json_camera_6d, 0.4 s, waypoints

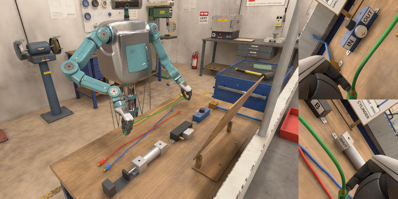R -126 176 991, -12 96 25, 72 26 -64, 4, tips 14 33 124, 16 59 126, 7 45 62. L 293 -8 1394, 22 81 54, -72 -24 65, 5, tips 15 -33 124, 16 -60 126, 6 -45 62. Base. Camera 653, -2 -90 -44
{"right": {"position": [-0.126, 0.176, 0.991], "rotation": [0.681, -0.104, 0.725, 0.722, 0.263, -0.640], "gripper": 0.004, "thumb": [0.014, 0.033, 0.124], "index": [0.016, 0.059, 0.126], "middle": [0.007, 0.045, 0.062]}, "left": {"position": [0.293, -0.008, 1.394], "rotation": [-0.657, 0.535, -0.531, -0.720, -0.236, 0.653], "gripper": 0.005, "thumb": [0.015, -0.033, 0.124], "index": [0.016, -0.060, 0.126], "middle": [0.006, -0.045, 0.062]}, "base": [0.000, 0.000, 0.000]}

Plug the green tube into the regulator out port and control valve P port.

{"right": {"position": [-0.112, 0.164, 0.999], "rotation": [0.692, -0.372, 0.618, 0.718, 0.274, -0.640], "gripper": 0.000, "thumb": [0.015, 0.044, 0.120], "index": [0.017, 0.049, 0.122], "middle": [0.007, 0.045, 0.063]}, "left": {"position": [0.291, -0.015, 1.394], "rotation": [-0.656, 0.290, -0.697, -0.755, -0.251, 0.606], "gripper": 0.000, "thumb": [0.015, -0.041, 0.122], "index": [0.017, -0.052, 0.123], "middle": [0.006, -0.045, 0.062]}, "base": [0.000, 0.000, 0.000]}
